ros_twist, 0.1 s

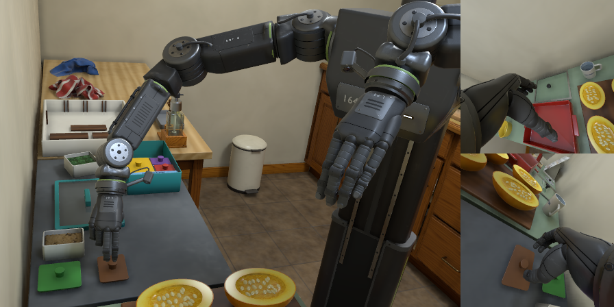R 524 -355 921, 0 0 -100, 72 70 0, 45, tips 13 10 104, 20 68 106, 5 68 105, -9 34 56, -18 32 50. L 528 100 1276, 0 0 -100, -100 0 0, 81, tips 13 10 103, 18 -89 104, 3 -90 105, -11 -90 102, -24 -88 86. Base. Camera 1021 268 1511, -75 -53 -40, -61 78 12

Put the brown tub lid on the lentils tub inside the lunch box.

right_twist: {linear: {x: 0.002, y: -0.005, z: -0.052}, angular: {x: 0.00, y: 0.00, z: 0.00}}
right_gripper: {position: 0.043}
right_thumb: {thumb_x: -0.001, thumb_y: 0.030, thumb_z: 0.000}
right_index: {index_x: 0.000, index_y: -0.025, index_z: 0.000}
right_middle: {middle_x: 0.000, middle_y: -0.029, middle_z: 0.000}
right_ring: {ring_x: 0.000, ring_y: 0.000, ring_z: 0.000}
right_little: {little_x: 0.000, little_y: 0.000, little_z: 0.000}
left_twist: {linear: {x: 0.000, y: 0.000, z: 0.000}, angular: {x: 0.00, y: 0.00, z: 0.00}}
left_gripper: {position: 0.081}
left_thumb: {thumb_x: 0.000, thumb_y: 0.000, thumb_z: 0.000}
left_index: {index_x: 0.000, index_y: 0.000, index_z: 0.000}
left_middle: {middle_x: 0.000, middle_y: 0.000, middle_z: 0.000}
left_ring: {ring_x: 0.000, ring_y: 0.000, ring_z: 0.000}
left_little: {little_x: 0.000, little_y: 0.000, little_z: 0.000}
cmd_vel: {linear: {x: 0.000, y: 0.000}, angular: {z: 0.00}}
